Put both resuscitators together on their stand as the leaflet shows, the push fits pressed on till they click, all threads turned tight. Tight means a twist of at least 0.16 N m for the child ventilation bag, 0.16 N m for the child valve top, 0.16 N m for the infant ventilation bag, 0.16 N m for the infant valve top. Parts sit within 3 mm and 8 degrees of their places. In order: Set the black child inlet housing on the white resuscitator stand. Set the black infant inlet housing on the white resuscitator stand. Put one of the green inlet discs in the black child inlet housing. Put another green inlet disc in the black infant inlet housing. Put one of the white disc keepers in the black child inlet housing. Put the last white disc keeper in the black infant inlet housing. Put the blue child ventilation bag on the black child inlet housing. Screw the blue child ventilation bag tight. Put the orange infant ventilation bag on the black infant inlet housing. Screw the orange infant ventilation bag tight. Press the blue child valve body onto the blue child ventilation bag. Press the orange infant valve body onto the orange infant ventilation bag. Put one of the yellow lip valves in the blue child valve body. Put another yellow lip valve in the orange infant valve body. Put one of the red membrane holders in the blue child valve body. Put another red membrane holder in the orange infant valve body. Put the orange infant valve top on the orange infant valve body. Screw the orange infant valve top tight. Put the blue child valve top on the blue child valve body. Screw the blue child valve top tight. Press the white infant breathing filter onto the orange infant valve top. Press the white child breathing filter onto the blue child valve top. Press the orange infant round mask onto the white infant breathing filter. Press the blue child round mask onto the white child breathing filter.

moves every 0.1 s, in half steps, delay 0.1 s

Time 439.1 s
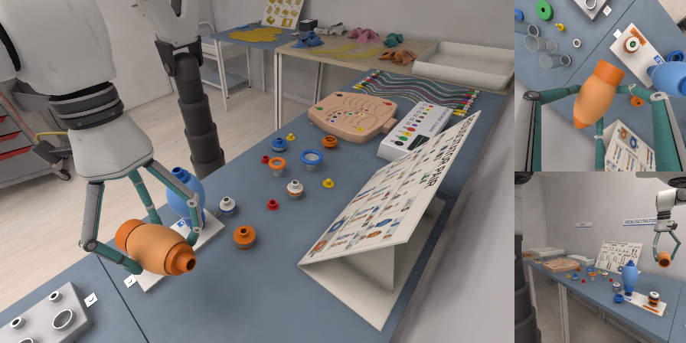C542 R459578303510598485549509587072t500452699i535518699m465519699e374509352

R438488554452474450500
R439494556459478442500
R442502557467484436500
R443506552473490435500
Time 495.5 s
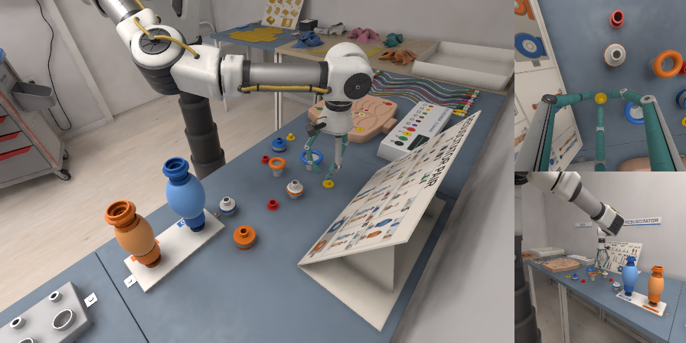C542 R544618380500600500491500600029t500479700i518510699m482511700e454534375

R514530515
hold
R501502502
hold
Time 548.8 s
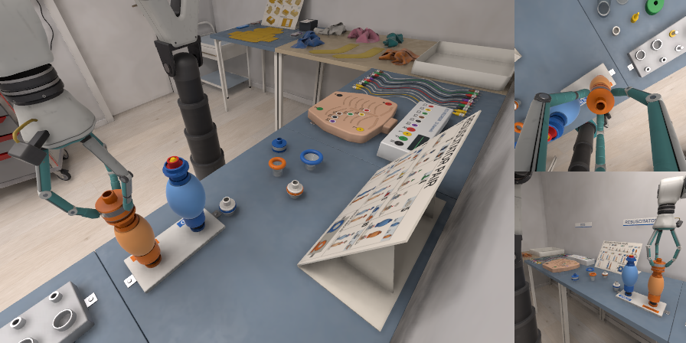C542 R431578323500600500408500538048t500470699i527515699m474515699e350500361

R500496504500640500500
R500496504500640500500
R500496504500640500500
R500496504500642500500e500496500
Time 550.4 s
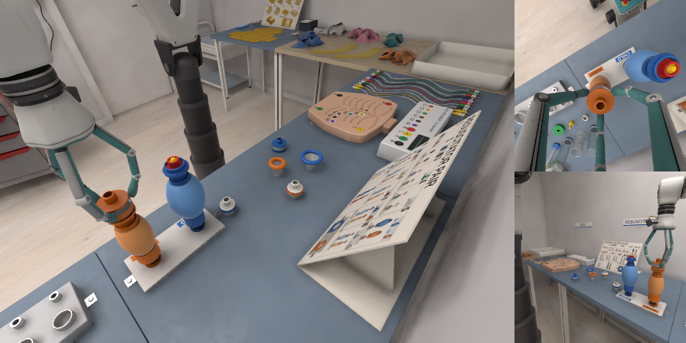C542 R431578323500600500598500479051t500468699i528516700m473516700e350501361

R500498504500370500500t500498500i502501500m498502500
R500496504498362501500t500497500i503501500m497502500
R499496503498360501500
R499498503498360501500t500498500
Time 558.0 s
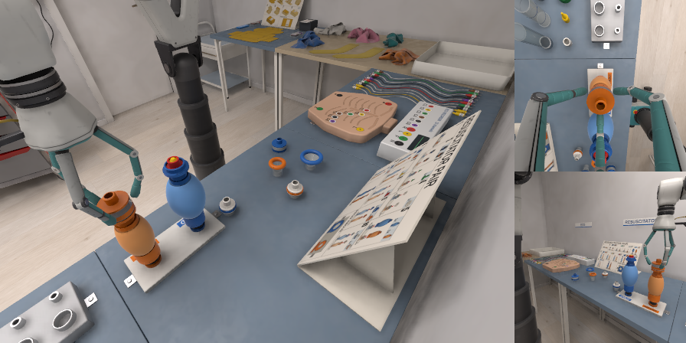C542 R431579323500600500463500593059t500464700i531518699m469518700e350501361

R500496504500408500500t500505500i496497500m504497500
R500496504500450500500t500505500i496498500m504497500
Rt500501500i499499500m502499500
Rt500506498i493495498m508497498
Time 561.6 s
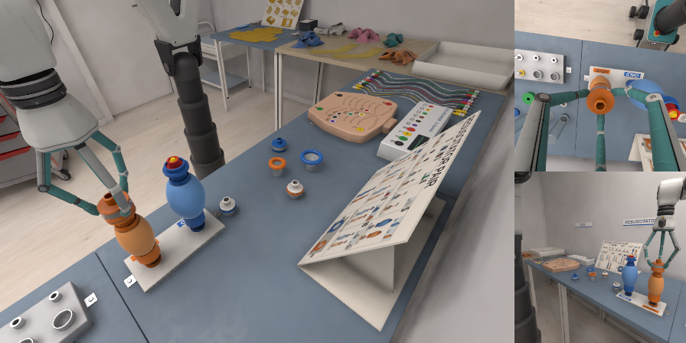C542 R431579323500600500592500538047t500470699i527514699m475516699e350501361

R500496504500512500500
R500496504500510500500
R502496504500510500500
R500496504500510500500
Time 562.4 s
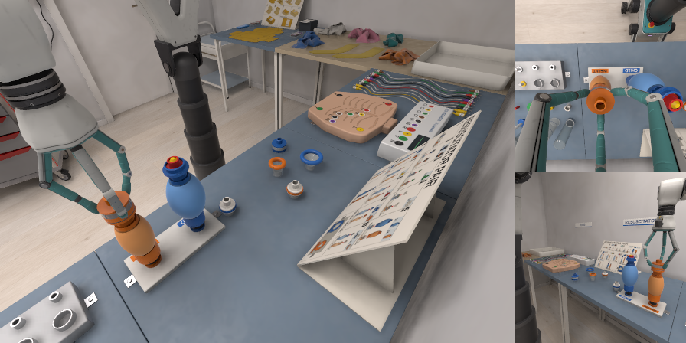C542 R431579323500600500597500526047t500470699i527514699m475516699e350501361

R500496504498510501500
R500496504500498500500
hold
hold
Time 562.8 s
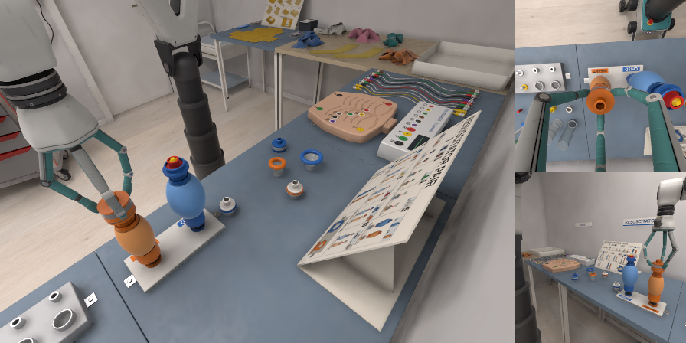C542 R431579323500600500597500523047t500470699i527514699m475516699e350501361

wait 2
Rt500508498i487497497m509491497
R499496503500504500500t500502499i496499499m503497499
Rt500499500i501500500m499500500
R499492503t500499500i501501500m499501500
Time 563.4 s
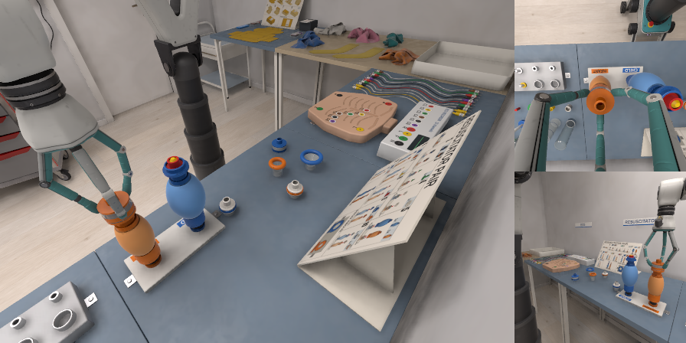C542 R431579323500600500597500525048t500470699i527515699m474516699e350501361

R500472504t500498500i501501500m498501500
R501450506500498500500t500498500i502502500m498501500
R505430513500490500500t500497500i503502500m497501500
R508424525500482500500t500497500
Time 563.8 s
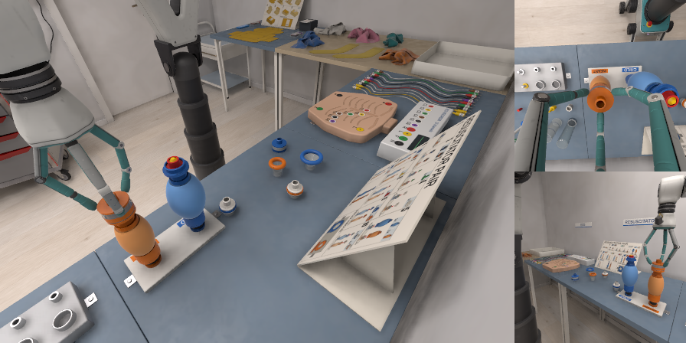C542 R431576323500600500597500524053t500468699i529516699m471517699e350500361

R518436552500470500500t500493500i505503500m495503500
R526456581500456500500
R535478608500440500500
R542496622500428500500
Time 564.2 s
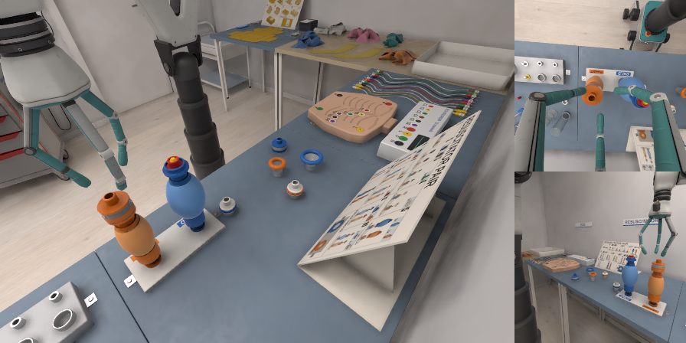C542 R433565330500600500592500539065t500461699i533519699m467520699e350499361

R549510630500418500500
R551518631500410500500
R553524630500402500500
R555526629501396502500
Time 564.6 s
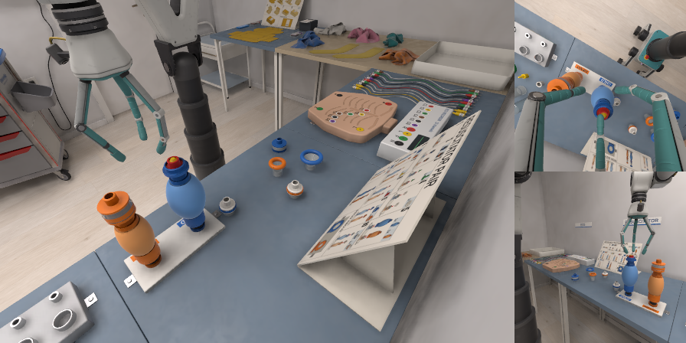C542 R440566351500600500566500575067t500460699i534520699m466520699e353501359

R559528625501392502500e562534473
R563530623503388501500
R569532617502384499500
R573536616502382499500
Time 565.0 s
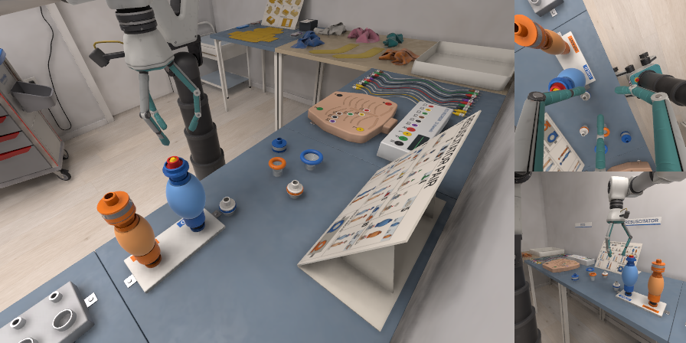C542 R450571372500600500509500600067t500460699i534520699m466520699e365507354

R580538612500380500500
R584540607500380500500
R590540600500380500500
R594542596500382500500e632538502
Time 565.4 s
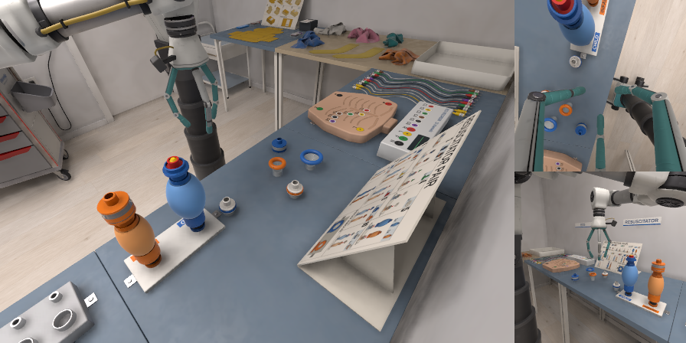C542 R463578391499600500442500582067t500460699i534520699m466520699e386517351

R597544592502382499500
R599546588502384499500
R601548583501388497500
R604550579501392497500
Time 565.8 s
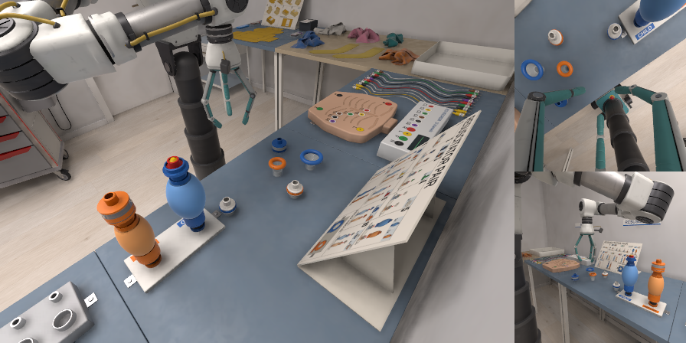C542 R479586406499600500403499525067t500460699i534520699m466520699e411524353

R604554575499396498500
R603558573499402498500
R600566568499408498500
R595574563501416497500
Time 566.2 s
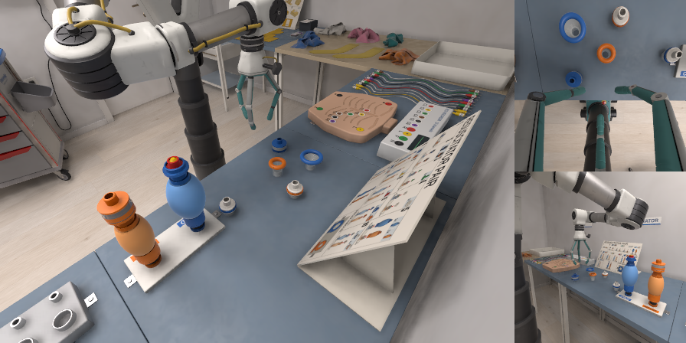C542 R497595419499600500406499465067t500460699i534520699m466520699e432528360

R581584553501426497500
R565588543501438497500
R540582529499456498500
R520566517499472498500
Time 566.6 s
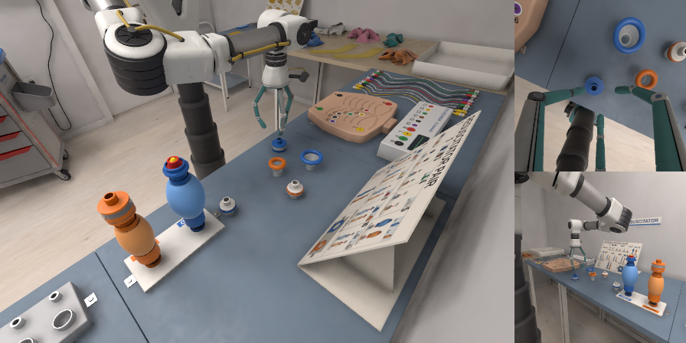C542 R511609428499600500431500427067t500460699i534520699m466520699e446532369

R506540508
R502518504
hold
hold
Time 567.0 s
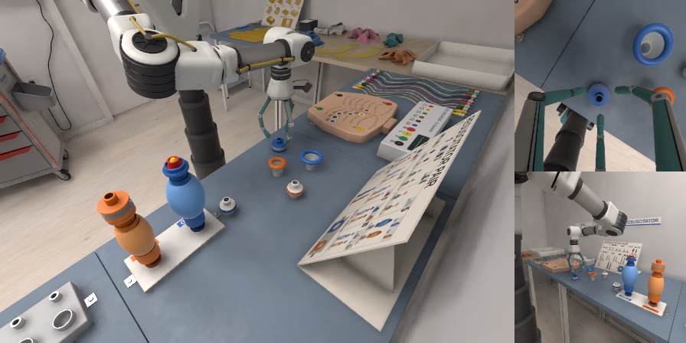C542 R514618430500600499441500419067t500460699i534520699m466520699e448535372

R499498503500500500500
hold
R497500504t500501500i498499500m501499500
R495504507t500507499i491495499m508495499
R493512508t500501500i498499500m502498500
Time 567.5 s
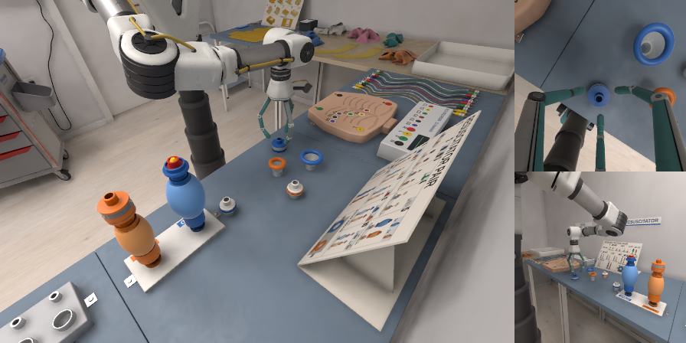C542 R514618430500600500441500419065t500461699i533519699m466520699e448535372

R495522507t500508500i491495499m509494499
R497530504t500498501i504502501m496502501
R499534503
R499530503t500502501i498499501m502499501
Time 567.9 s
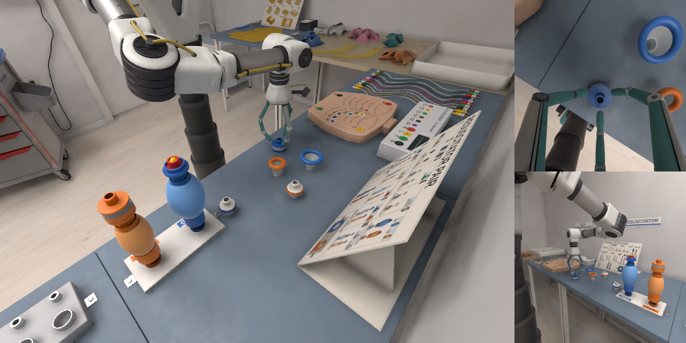C542 R513622431500600500441500419055t500465699i529516699m471517699e448536372

R499526503i496498500m504498500
R499518503t500505500
Rt500506500i496498500m505497500
R499504503t500501500i499500500m501500500
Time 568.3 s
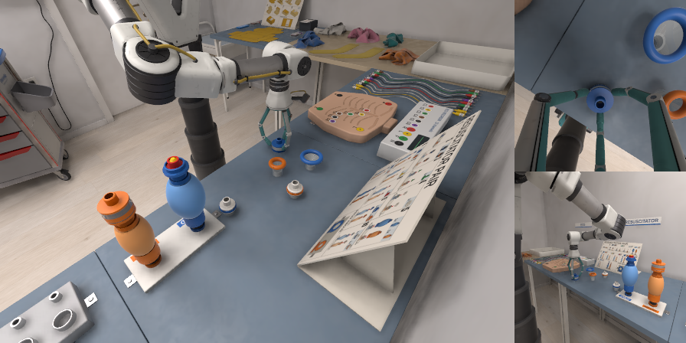C542 R513626431500600500441500419051t500468700i527516699m472516700e447538373

Rt500506498i492495498m508495498
Rt500512496i484490495m516491495
R501500502t500517495i478487493m522487493
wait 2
R498486501500498500500
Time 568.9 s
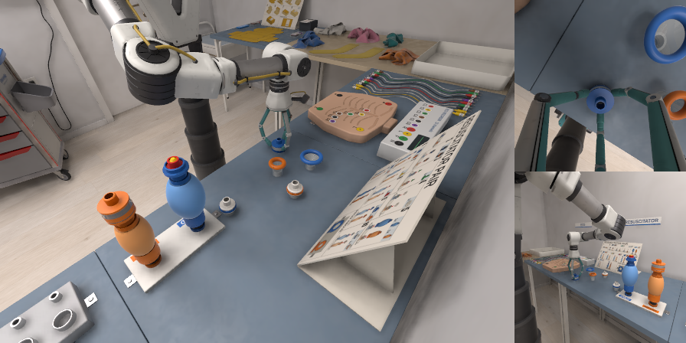C542 R513627431500600500441500419047t500471699i526515699m474515699e447539374

R497466499500494500500
R489440488500488500500
R477420469500480500500
R462408448500472500500
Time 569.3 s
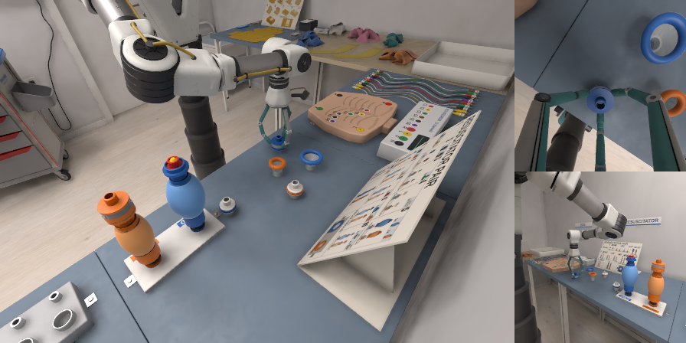C542 R512623430500600500443500418047t500471699i526515699m474515699e447536372

R449408432501466502500
R441412425501458502500
R437416417501454502500
R437420416501450502500
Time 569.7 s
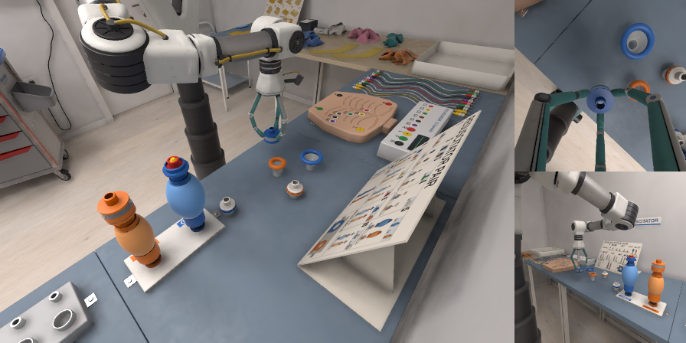C542 R505608419500600500460500408047t500471699i526515699m474515699e438526362

R435424412500448500500
R433426413500444500500
R432428411498442501500
R434430410499440503500
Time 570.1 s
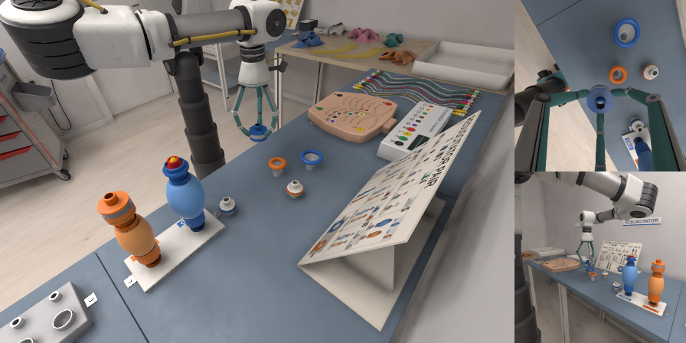C542 R494595404501600500489500401047t500471699i526515699m474515699e422516352

R434432410499440503500
R433432409501440502500
R431432409500442500500
R430434408500442500500
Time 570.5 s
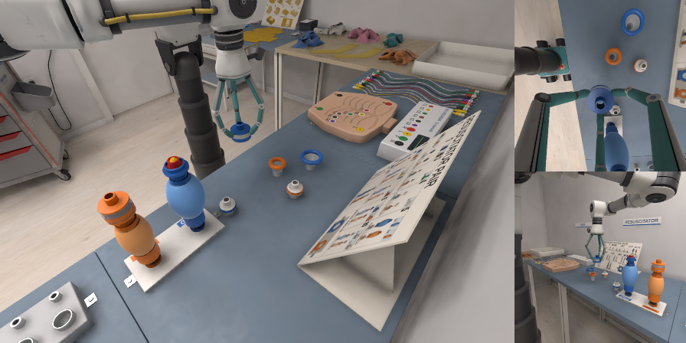C542 R483583388500600500524500403047t500471699i526515699m474515699e404506348

R430436408498444501500
R430438408498446501500
R430438408499448503500
R430440408500452500500
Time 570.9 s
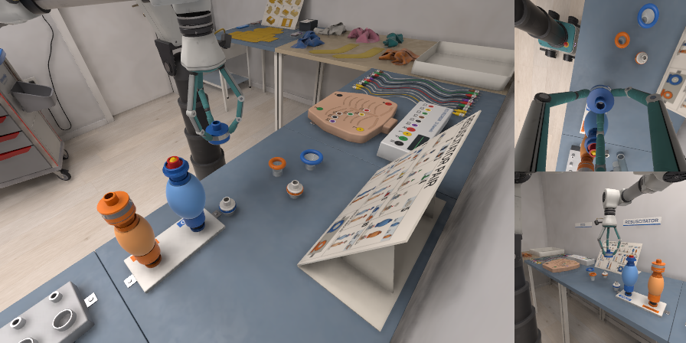C542 R471573372500600500554500416047t500471699i526515699m474515699e386500348

R429444406500456500500
R435456412498462501500
R443472424498470501500
R457492443499478503500
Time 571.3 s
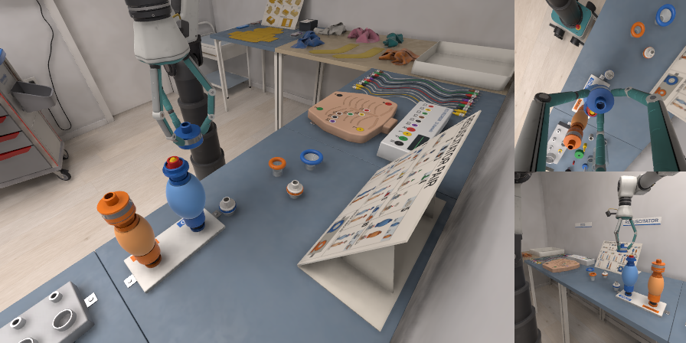C542 R459564355501600500574500433047t500471699i526515699m474515699e371496351

R472514463
R484522481498492501500
hold
hold
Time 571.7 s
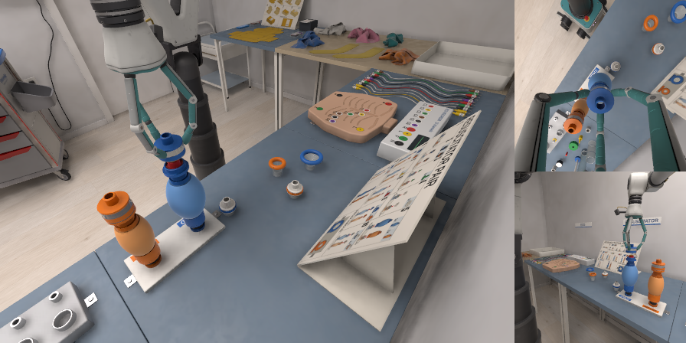C542 R453565347500600500581500441047t500471699i526515699m474515699e365496353

hold
hold
R502498504
R502500504
R502504504
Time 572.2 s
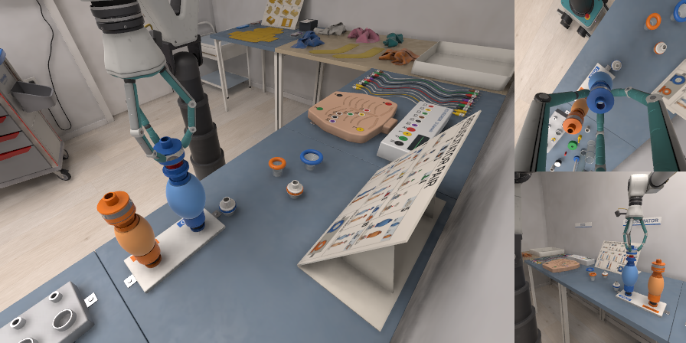C542 R453566346500600500581500442047t500471699i526515699m474515699e365496353

R502508504
R502510504t500514497i478488493m522488493
R502510504
R499512503
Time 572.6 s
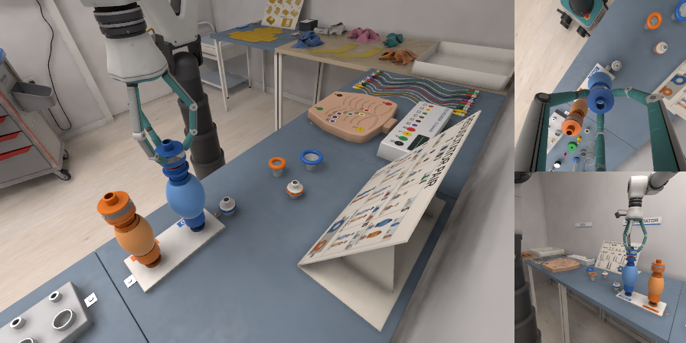C542 R453567347500600500581500442047t500471699i526515699m474516699e365496353

R499512503
R499512503
R500512504
R502512504
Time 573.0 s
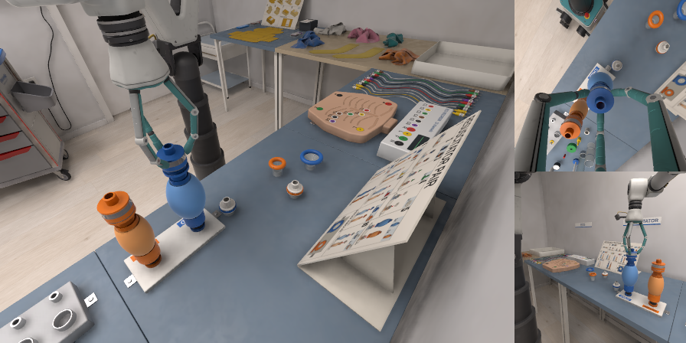C542 R453570346500600500581500441047t500471699i526515699m474515699e365497353

R499498503
R499496503
hold
hold
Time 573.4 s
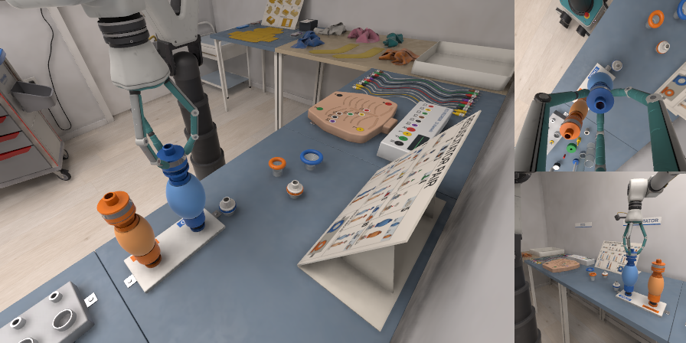C542 R453570347500600500581500442046t500470699i526515699m474515699e365497353

hold
hold
R501498502500544500500
R501498502500588500500t500514497i480490494m520489494
R502498504500622500500t500513498i481491495m518489495
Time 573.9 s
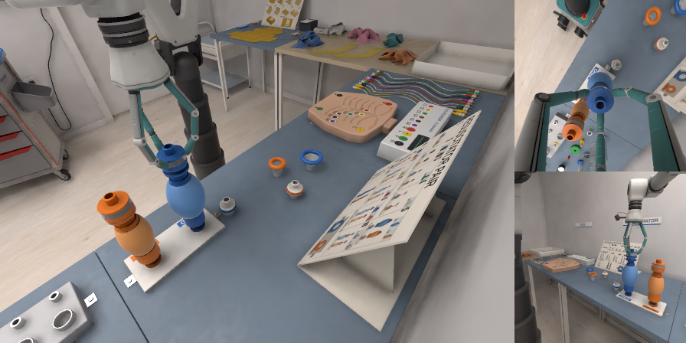C542 R453570346500600500573500432046t500470699i526515699m475516699e365497353

R502498504500632500500t500512498i481492495m517490495
R502498504500634500500i482492495
R499498503500636500500m517491495
R499498503500636500500e496496502
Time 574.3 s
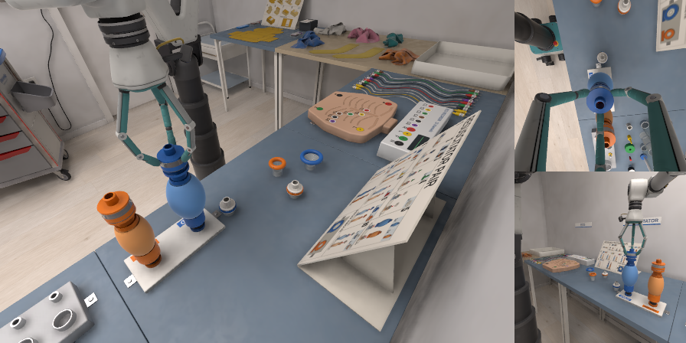C542 R453570347500600500506500400047t500470699i526515699m474515699e365498353

R499498503498636501500t500512498i483492496
R500498504498636501500m516491496
R500498504498636501500
R502500504500636500500
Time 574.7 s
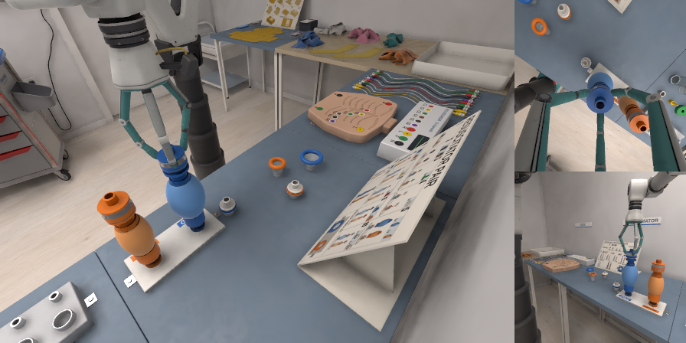C542 R453570347500600500433500426047t500470699i526515699m474516699e365498353

R501500502500636500500
R499500503500636500500
R499498503498636501500e496498502
R499498503498636501500
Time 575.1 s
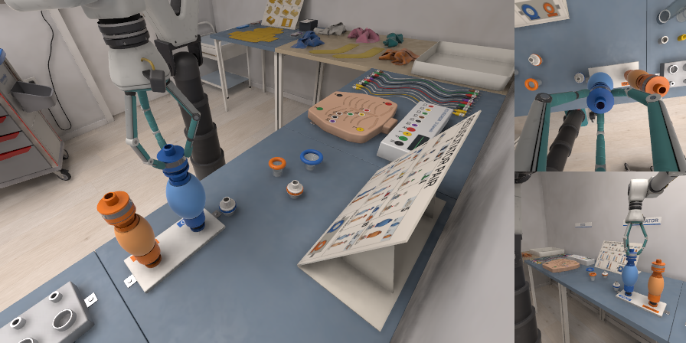C542 R453570346500600500400500495047t500471699i526515699m474516699e365499353

R500500504498636501500
R500500504500636500500
R500500504500634500500
R499500503500634500500e496498502
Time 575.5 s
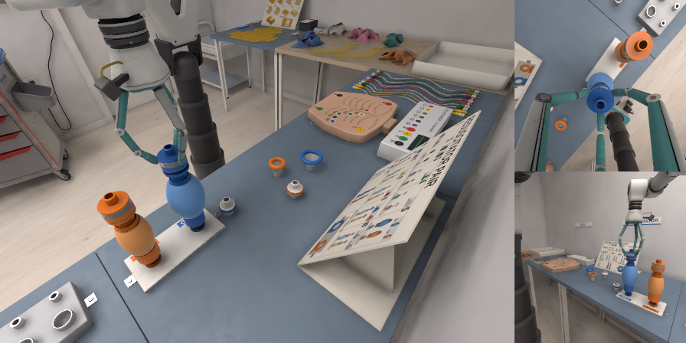C542 R453570347500600500427500568047t500471699i526515699m474516699e365498353

R501500502498636501500
R502498504500636500500
R502498504500636500500
R500500504500636500500
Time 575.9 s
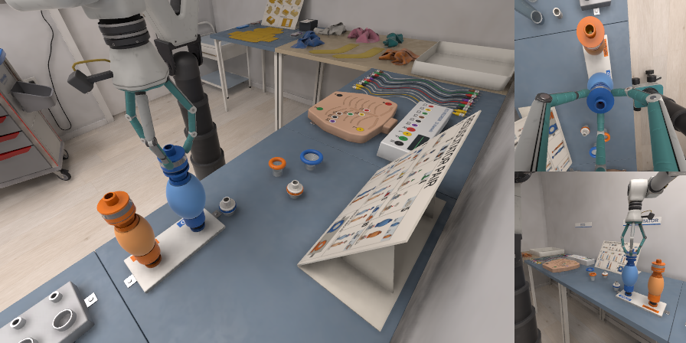C542 R453570346500600500496500600047t500471699i526515699m474516699e365498353

R500500504500636500500
R500500504500636500500e496498502
R501500502500636500500
R501498502500636500500
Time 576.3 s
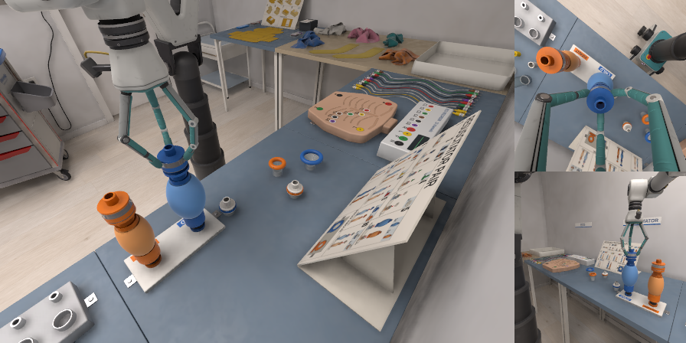C542 R453570347500600500569500573047t500471699i526515699m474516699e365499353

R502500504500628500500t500508498i487494497m512492497
R502500504500592500500t500503499i495498499m504497499
R502498504500544500500t500499500i501500500m499500500
R501498502500474500500t500499500i501501500m499501500
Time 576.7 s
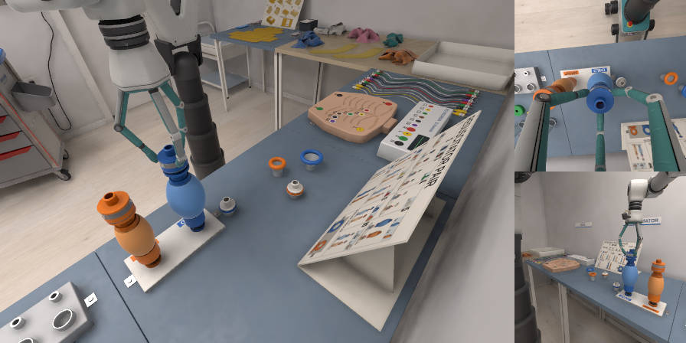C542 R453570347500600500599500515048t500469699i526515699m474516699e365499353

R501498502500416500500t500499500i501501500m499501500
R499498503500378500500t500498500i502501500m498502500e492492502
R499498503500364500500t500495500i504502500m496503500
R500496504500360500500i505502500m496502500
